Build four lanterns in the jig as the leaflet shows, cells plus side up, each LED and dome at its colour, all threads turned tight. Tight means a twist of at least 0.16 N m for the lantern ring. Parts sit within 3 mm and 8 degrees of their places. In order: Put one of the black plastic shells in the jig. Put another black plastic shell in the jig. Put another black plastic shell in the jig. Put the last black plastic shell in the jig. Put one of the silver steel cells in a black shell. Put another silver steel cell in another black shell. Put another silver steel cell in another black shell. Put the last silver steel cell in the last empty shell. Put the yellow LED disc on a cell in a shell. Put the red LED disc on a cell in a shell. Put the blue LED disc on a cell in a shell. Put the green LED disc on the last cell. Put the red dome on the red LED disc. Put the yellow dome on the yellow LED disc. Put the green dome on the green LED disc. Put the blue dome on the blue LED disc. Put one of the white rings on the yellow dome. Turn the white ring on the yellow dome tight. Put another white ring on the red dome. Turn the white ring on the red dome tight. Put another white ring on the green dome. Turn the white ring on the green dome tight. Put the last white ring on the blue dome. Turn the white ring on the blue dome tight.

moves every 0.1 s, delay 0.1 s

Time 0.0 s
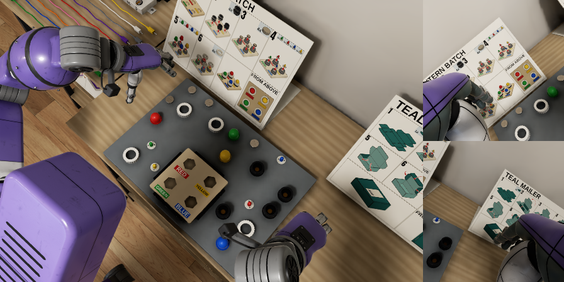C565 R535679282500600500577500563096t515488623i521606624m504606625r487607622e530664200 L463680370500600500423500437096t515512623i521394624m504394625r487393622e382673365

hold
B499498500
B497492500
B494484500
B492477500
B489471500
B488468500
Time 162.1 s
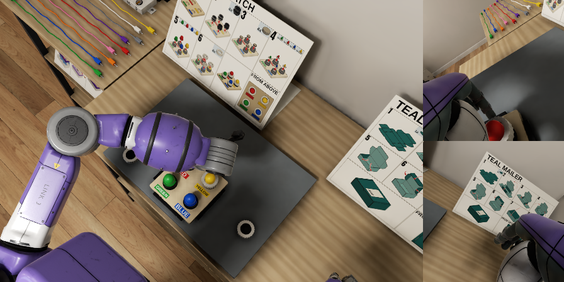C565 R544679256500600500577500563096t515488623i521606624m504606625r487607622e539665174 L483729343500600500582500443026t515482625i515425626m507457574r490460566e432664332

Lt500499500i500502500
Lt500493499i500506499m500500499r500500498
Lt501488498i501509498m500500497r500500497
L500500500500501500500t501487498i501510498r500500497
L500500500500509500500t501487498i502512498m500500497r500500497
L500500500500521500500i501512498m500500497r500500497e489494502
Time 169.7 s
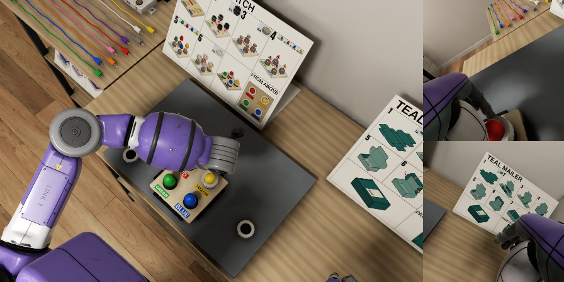C565 R544679256500600500577500563096t515488623i521606624m504606625r487607622e539665174 L483730343500600500586500448024t515481624i516427625m507457571r490459563e433664331

L500500500500512500500t501483497i501516497m500500497r500500497
L500500501500524500500i501516496m500500497e489493502
L500500501500538500500m500500497r500500497
L500500500500549500500
L500500500500555500500m500500497r500499497
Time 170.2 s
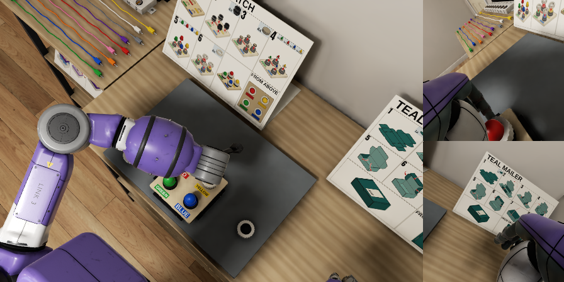C565 R544679255500600500577500563096t515488623i521606624m504606625r487607622e539665174 L483730343500600500549500413024t515480624i514428625m507457567r490459559e425661333

L500500500500556500500e452511513
L500501500500556500500m500500497r500499498e446520513
L500501500499556500500
L500500500499557500500i503516497m500499498r500499499
L500500500500555499500
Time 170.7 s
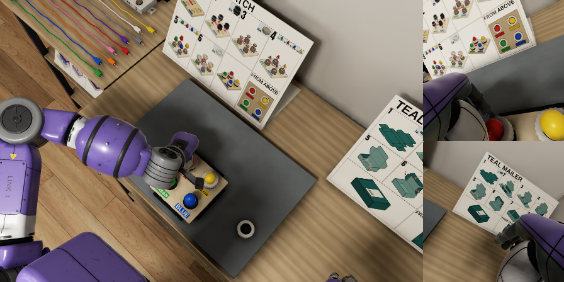C565 R544679256500600500577500563096t515488623i521606624m504606625r487607622e539665174 L483730343499600500452499412024t516480624i514428625m507456563r490458557e399669338

L500501500500553499500e459514497
L500501500499549499500
L500501500499545500500
L500501501499543500500
L500501501499542499500e500502500
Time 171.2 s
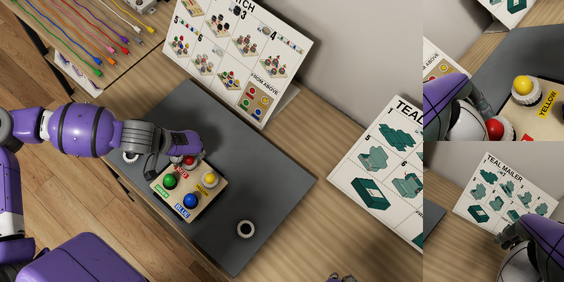C565 R544679256500600500577500563096t515488623i521606624m504606625r487607622e539665174 L483730343499600501402499480024t515480624i515427626m507456563r490457556e385675337

L500501500499542499500
L500500500500543500500
L500501500500546500500
L500501500500551500500
L500501500500550500500e541504505
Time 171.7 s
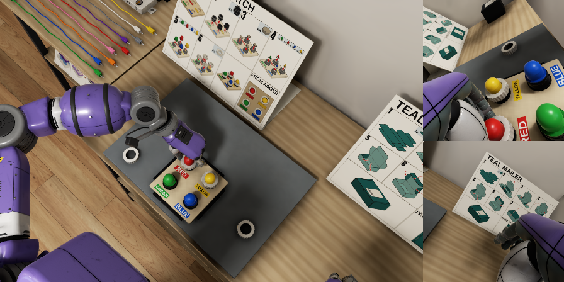C565 R544679256500600500577500563096t515488623i521606624m504606625r487607622e539665174 L483730343500600500418500557024t516480624i515427626m507456563r490457556e395678339

L501501500500538500500
L500501500500527500500
L500500500500523501500
L500501500500522501500t499484497i502517496m500499500e524498499
L500501500501522501500
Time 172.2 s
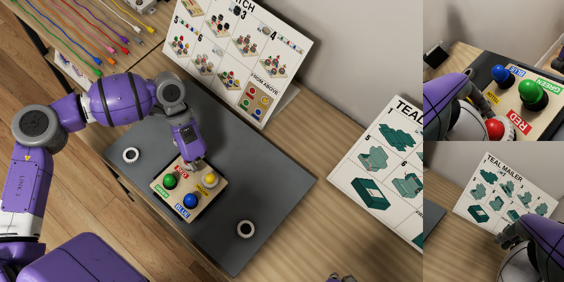C565 R544679256500600500577500563096t515488623i521606624m504606625r487607622e539665174 L483730343500600499459501591024t516480625i515427626m507455563r490457556e410678339

L500500500501522500500
L500501500500522500500
L500500500500497500500
Lt496484496
hold
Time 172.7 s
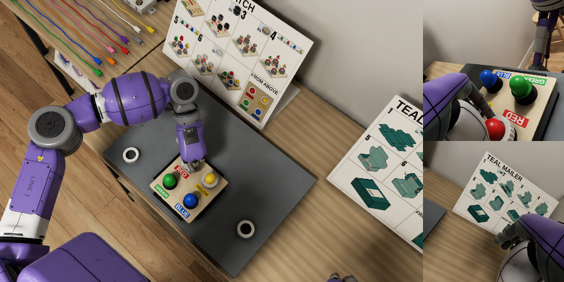C565 R544679256500600500577500563096t515488623i521606624m504606625r487607622e539665174 L483730343500600500471500596024t515480625i515427625m507455563r490457556e413679339

hold
hold
hold
L500500500500506500500
L500500500500511500500
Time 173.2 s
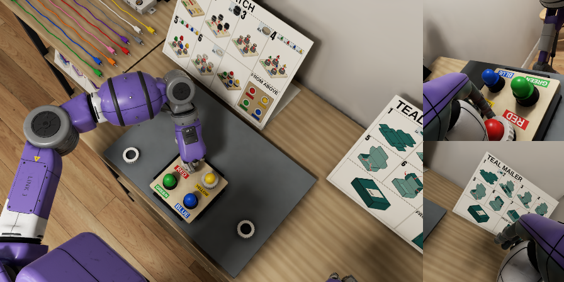C565 R544679256500600500577500563096t515488623i521606624m504606625r487607622e539665174 L483730343500600500474500596024t515480624i515428625m507455563r490457556e414679339

L500500500500513500500e513498498
L500500500500512500500
L500500500500508500500
hold
hold
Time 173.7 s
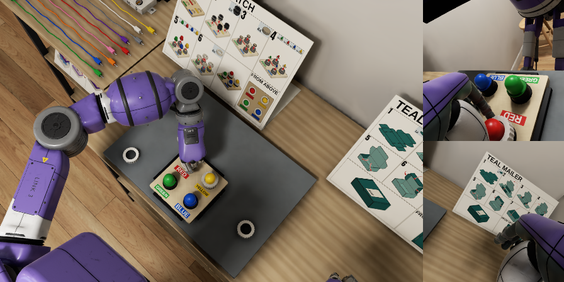C565 R544679256500600500577500563096t515488623i521606624m504606625r487607622e539665174 L483730343501600499489501599025t517480624i514427626m507455563r490457556e419679338

Lt497488498i503513498
Lt499496499i501504499
L500499500t500501500i500499500
Lt500501500i500499500
Lt499502500i500499500
Lt499502500i500498500
L500499500t499506500i500494500m500501502r500501501
L500497500t499509500i501491500m500501505r500501505
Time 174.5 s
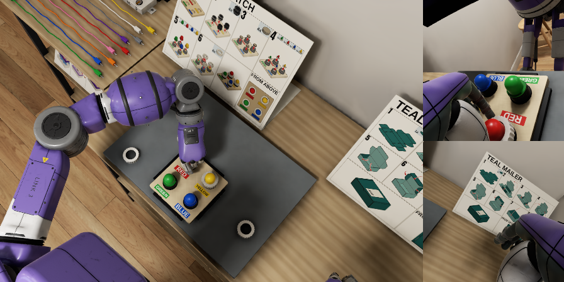C565 R544679256500600500577500563096t515488623i521606624m504606625r487607622e539665174 L483730343501600500489501599031t517484624i514423626m507455563r490458556e419678338

L498489500500495500500t499507500m500500506r500502506
L494483501500488500500t499503500m500500506r500502506
L482485504500476500500t499501500m500500505r500501505
L470491506500465500500t499500500m500501505e438496502
L463496507500459500500e427499497
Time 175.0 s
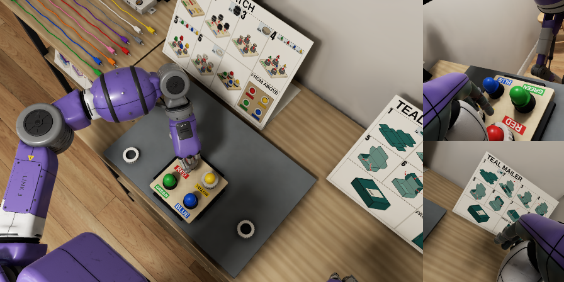C565 R544679256500600500577500563096t515488623i521606624m504606625r487607622e539665174 L477724344500600500459500591041t516491624i515416626m507456572r490460565e403676339

L461499506500458500500e427505491
L461502506499458500500e431511485
L461502507499458500500
L461504507500458500500
L463506506500458500500
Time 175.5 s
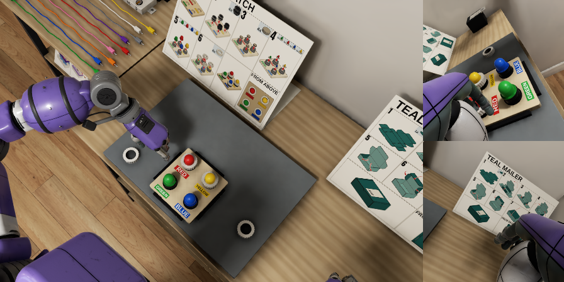C565 R544679256500600500577500563096t515488623i521606624m504606625r487607622e539665174 L456725348500600501407499537040t515491624i515416626m507456574r490460566e368682331

L466509506500459500500
L469511506500459500500
L478514504500462500500
L488515502500468500500e485510485
L496509500500482500500
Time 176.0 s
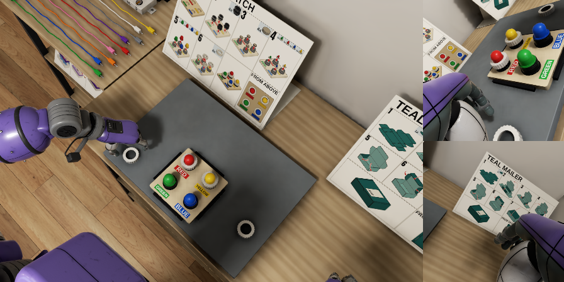C565 R544679255500600500577500563096t515488623i521606624m504606625r487607622e539665174 L443731350499600501405500470040t515491624i515416626m507456574r490460566e350690319

hold
L500501500500499500500
hold
hold
L500503500499500500500t500497500i500502500
L500507500t500495500i500505500
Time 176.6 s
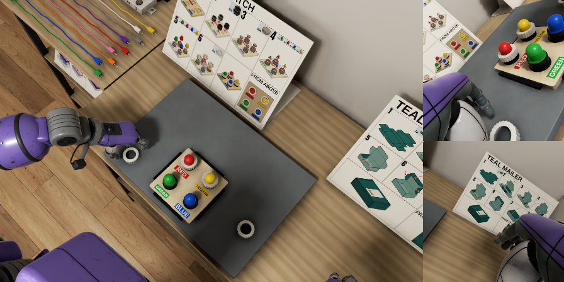C565 R544679256500600500577500563096t515488623i521606624m504606625r487607622e539665174 L443732350500600500407500464039t515490624i515416626m507456574r490460566e350691318

L500509500
L500509500t500496500i500505500
L500506500t500497500i500505500
L500504500t500497500i500505500
Lt500496500i500505500
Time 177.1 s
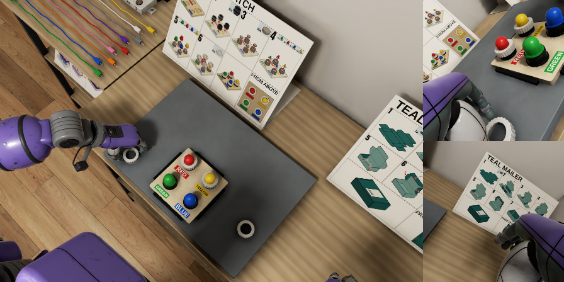C565 R544679256500600500577500563096t515488623i521606624m504606625r487607622e539665174 L443736350500600500407500464029t515484624i515424626m507456574r490460566e350691318

Lt500496500i500506500
Lt500496500i500506500
Li500504499
Lt500493499i501507498m500500498r500500498
Lt501488498i502511497m500500497r500500497
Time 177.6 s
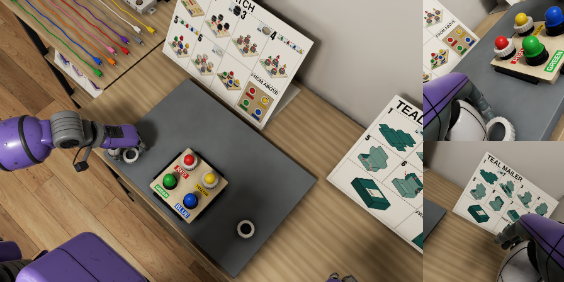C565 R544679256500600500577500563096t515488623i521606624m504606625r487607622e539665174 L443736350500600500407500464026t515483625i515428625m507456574r490460565e350691318

L500498500500497500500m500500497r500500497
L501490499500485500500t500487498i501511498m500500497r500500497
L504481496500471500500t500488498m500500497r500500497
L512475491500461501500m500500497r500500497
L520473486500457501500
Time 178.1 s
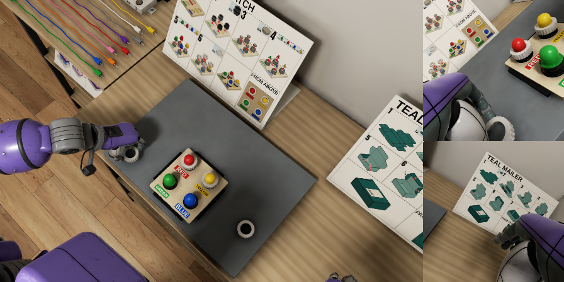C565 R544679255500600500577500563096t515488623i521606624m504606625r487607622e539665174 L444730349499600499425499434025t515481624i515428625m507456568r490460560e352689320

L527474481500453500500m500500497r500499497
L531478478501452500500e570466539
L533482476501451500500i502512498m500500497e585458534
L534484476501450501500m500500497r500499499
L534489475500452502500e593463510
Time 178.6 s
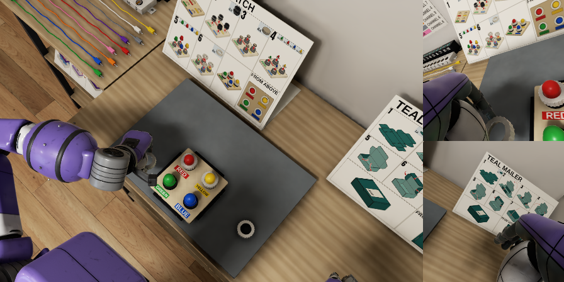C565 R544679256500600500577500563096t515488623i521606624m504606625r487607622e539665174 L460719338501600500501500400025t515481624i516428625m507456564r490458557e388672337

L533493475500454501500i501512498m500499499r500499499e585461496
L524502481501462501500e563467489
L513511490500474501500e538481490
L505511496500486500500e518493495
L501505499500495500500
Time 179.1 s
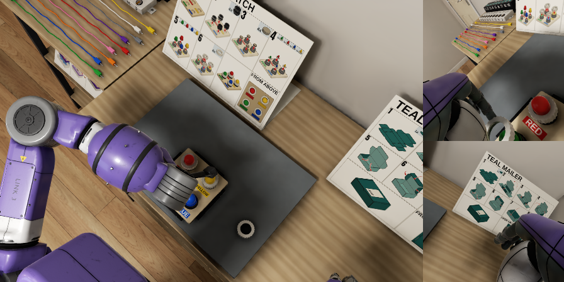C565 R544679256500600500577500563096t515488623i521606624m504606625r487607622e539665174 L471720330500600501556501417025t515481624i515428626m507455563r490458556e417659334

hold
hold
hold
L499501501
L499503501
L499505501499500500500
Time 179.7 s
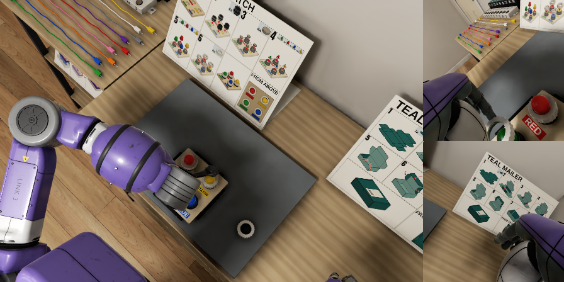C565 R544679256500600500577500563096t515488623i521606624m504606625r487607622e539665174 L470721330500600500556501417025t515481624i515428626m507455563r490458556e417660334

L500505500
L500505500
L500506500t502488498r500499500
L500506500
L500506500
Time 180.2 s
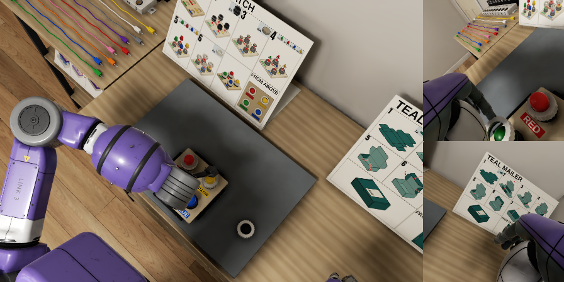C565 R544679256500600500577500563096t515488623i521606624m504606625r487607622e539665174 L470724330500600500556500417025t516481624i515428626m507455563r490457556e417661335

L500506500
L500506500
L500506500
L500506500
L500506500
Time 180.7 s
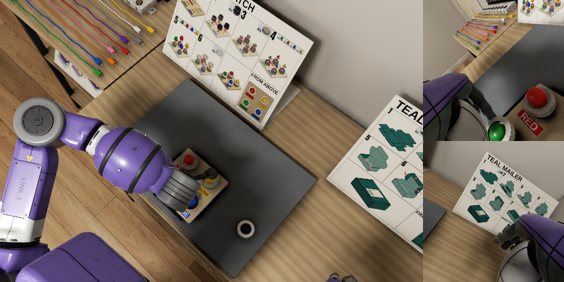C565 R544679256500600500577500563096t515488623i521606624m504606625r487607622e539665174 L470727330500600500556500417025t516481624i515428626m507455563r490457556e417663335

L500506500
hold
hold
hold
L500500500500512500500t499489498
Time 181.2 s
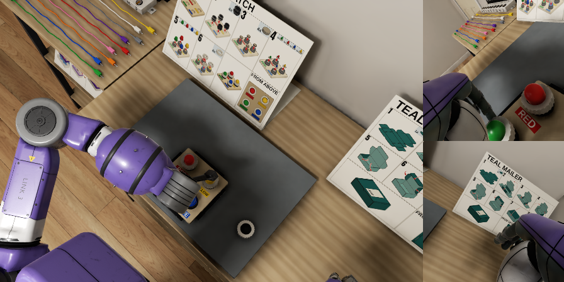C565 R544679256500600500577500563096t515488623i521606624m504606625r487607622e539665174 L470729330500600500556500417025t516481624i515428626m507455563r490457556e418663335

L500501500500525500500
L500501501500539500500e471498503
L501501501500550500500
L501501500500556499500
L500501500500555499500e441526502
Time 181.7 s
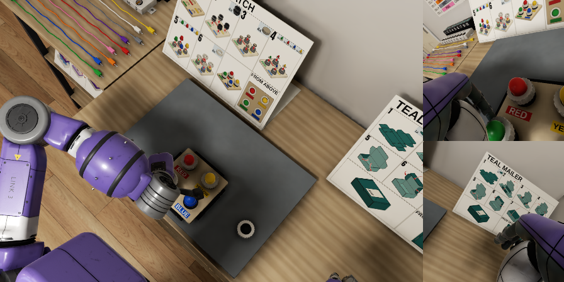C565 R544679255500600500577500563096t515488623i521606624m504606625r487607622e539665174 L470729330499600500497500400025t515482624i515428625m507455563r490457556e401665337

L500501500500556500500
L500501500500557500500
L500501500499555500500
L500501500499553499500
L500501500499550499500
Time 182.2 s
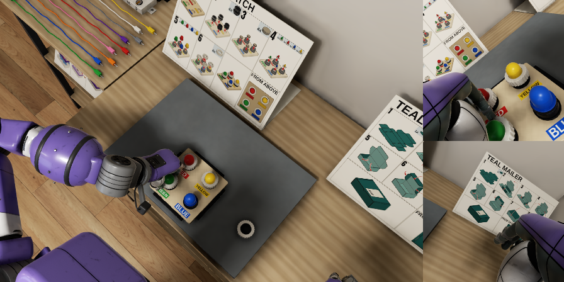C565 R544679256500600500577500563096t515488623i521606624m504606625r487607622e539665174 L471729330499600501415499448025t515481624i515428626m507455563r490457556e375678334

L500501500499548500500
L500500500499547500500
L500501499499547500500
L500501499499547500500e521494507
L500501500499551501500
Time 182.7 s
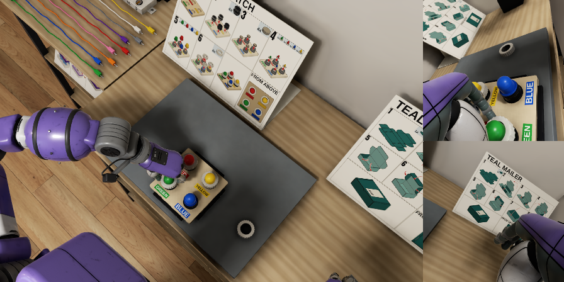C565 R544679255500600500577500563096t515488623i521606624m504606625r487607622e539665174 L471729330500600502405500530025t515481624i515428626m507455563r490457556e376679335

L500500500499555501500
L500501499499556501500e546495511
L500501499499558501500
L499500499499558501500e554495506
L499501500499558501500
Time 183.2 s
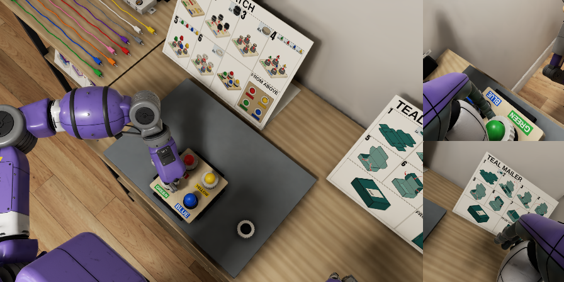C565 R544679256500600500577500563096t515488623i521606624m504606625r487607622e539665174 L471729329501600501473499596025t516481624i515427626m507455563r490457556e399677339

L499501500500556501500e550495499
L500501500500553501500
L500500500500534501500
L500500500500513501500
hold
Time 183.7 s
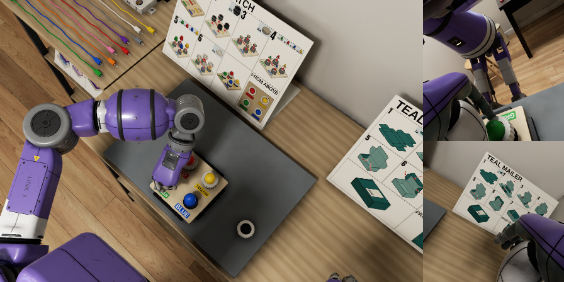C565 R544679255500600500577500563096t515488623i521606624m504606625r487607622e539665174 L470729329501600499551500586025t515481624i515428626m507455563r490457556e415676339

hold
L500500500501496500500t500492499i501510498
L500500500501491500500t500497500i500503500
L500500500500481500500t500501500i500499500
L500501500500470500500t500501500i500499500e479500502
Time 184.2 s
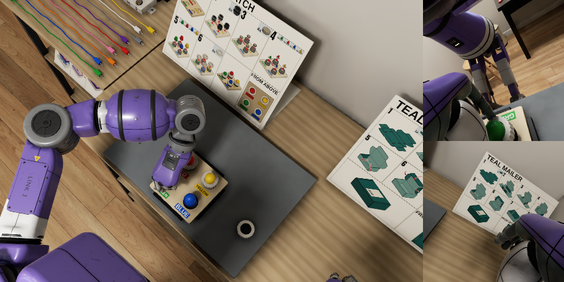C565 R544679256500600500577500563096t515488623i521606624m504606625r487607622e539665174 L470729329500600500543500590026t515482624i515427626m507455563r490457556e413676339

L500501500500459500500t500502500i500498500
L500500500500451500500t501502500i500498500
L501499500500447499500t500504500i500494500m500500502r500501501e452503498
L501499501500446499500t500502500i500496500m500501506r500502505
L500499501500446499500m500500506r500503507
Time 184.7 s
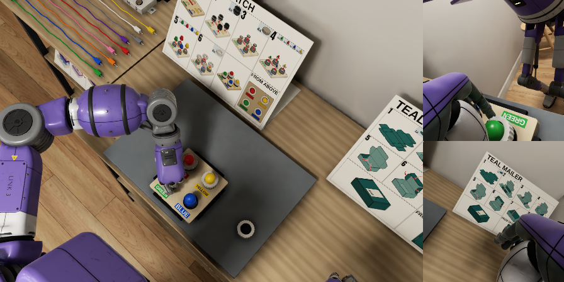C565 R544679256500600500577500563096t515488623i521606624m504606625r487607622e539665174 L471729329499600501465499594032t515486624i515422626m507455564r490457557e392677339

L500499501500446499500m500500506r500502506e455504490
L500499500500448499500m499500505r500501505
L500499500500449499500m499501504
L500500500500451499500
L501499500500453498500m500500501
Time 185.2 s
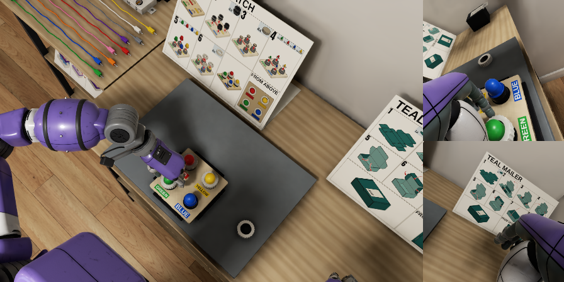C565 R544679256500600500577500563096t515488623i521606624m504606625r487607622e539665173 L471729330499600501404499527033t515486624i515421626m506457573r490460565e374679334

L500500499500454499500
L500499500500453499500
L501499500501453500500
L501500500501450500500
L500500501500448500500
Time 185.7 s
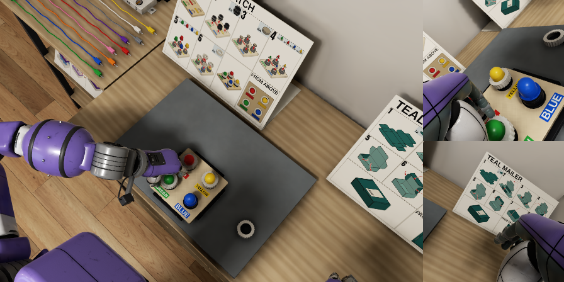C565 R544679256500600500577500563096t515488623i521606624m504606625r487607622e539665173 L471729330499600500416500446033t515486624i515421626m506456574r490460565e378678335

L500500501500446500500
L500500500501446501500e559482509
L500500500501445501500
L499500500501446501500e556480499
L499501499500446501500e553475493
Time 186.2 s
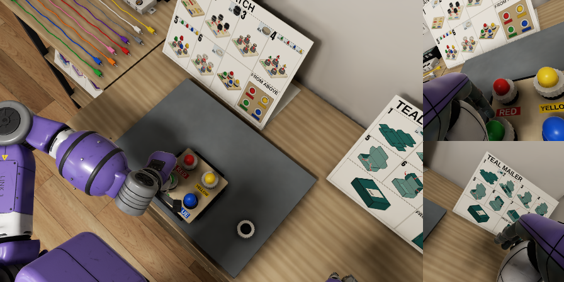C565 R544679256500600500577500563096t515488623i521606624m504606625r487607622e539665174 L471729330501600500496500400033t515486624i515421626m506456574r490460565e405670338

L499499499500446502500e547472489
L499499499500446502500e541476487
L500499499500454501500e530486490
L500499499500473501500
hold
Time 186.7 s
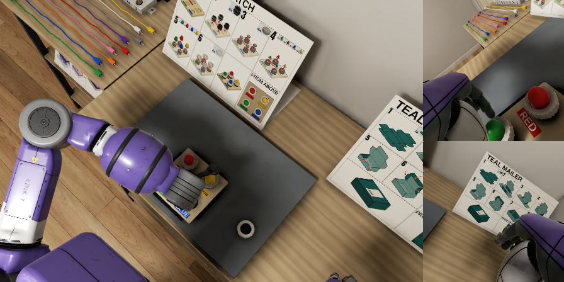C565 R544679256500600500577500563096t515488623i521606624m504606625r487607622e539665174 L470729330500600500575500434033t515486624i515421626m506456574r490460565e422661334

hold
L500500500
L500500500500500500500t500495500i500505500
hold
Lt500495500i500506500
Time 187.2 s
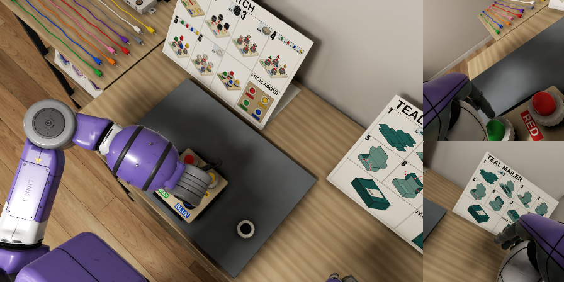C565 R544679256500600500577500563096t515488623i521606624m504606625r487607622e539665174 L470729330500600500576500435028t515483624i515424626m506456574r490460565e422661334

Lt500499500i500507500
Li500503500
Lt500495499i500506498
Lt501489499i501509498m500500497r500500498
Lt501487498i501511498r500500497
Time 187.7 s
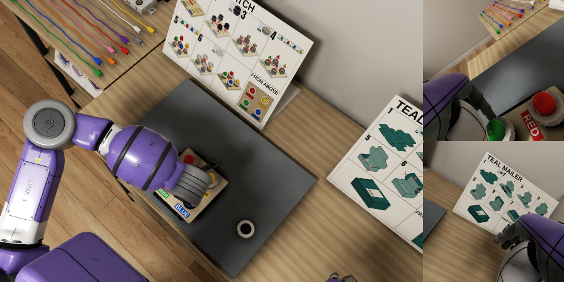C565 R544679256500600500577500563096t515488623i521606624m504606625r487607622e539665174 L470729330500600500576500435026t515482624i515427625m506456573r490460565e422661334

L500500500500504500500m500500497r500500497
L500500501500515500500t501488498i502512498m500500497r500500497
L500501501500528500500t501490498i502511498m500500497r500500497
L500501500500542500500t500494499i501507499m500500497r500500497e476496503
L500501500500551500500m500500497r500499497
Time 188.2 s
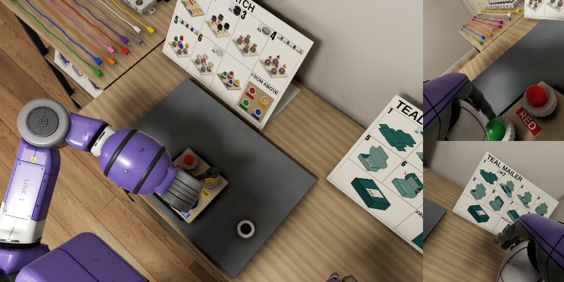C565 R544679256500600500577500563096t515488623i521606624m504606625r487607622e539665174 L470729330500600500548500412025t515481624i515427626m506456568r490460560e417661335

L501500500499555500500t500492499i501509499m500500497
L501500500499554500500t500490499e447522508
L501501500500555500500t500489499i501511498m500499498r500499499e440534507
L500501500500554500500t500489498i501513497
L500501500500554499500t500488498m500499498r500499499
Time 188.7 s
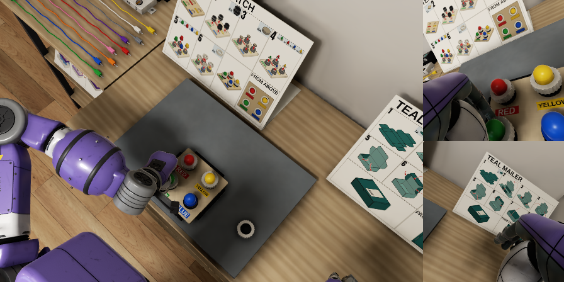C565 R544679256500600500577500563096t515488623i521606624m504606625r487607622e539665174 L471729330499600500453500411025t515481624i514427626m506455564r490458557e390671337

L500501499499554499500r500499499
L499501500499552500500t500488498
L499501500499551500500
L500501500499548499500
L500501500499546499500
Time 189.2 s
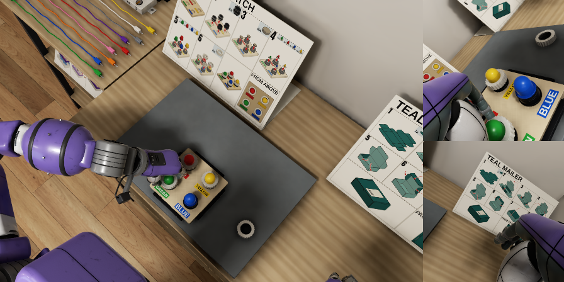C565 R544679256500600500577500563096t515488623i521606624m504606625r487607622e539665173 L471729330500600501401500484025t515481624i514427625m506455563r490457556e372680333

L500500500499547500500
L500500500499546501500
L500501499499549501500
L500501499499552501500e536493511
L500501499498554501500
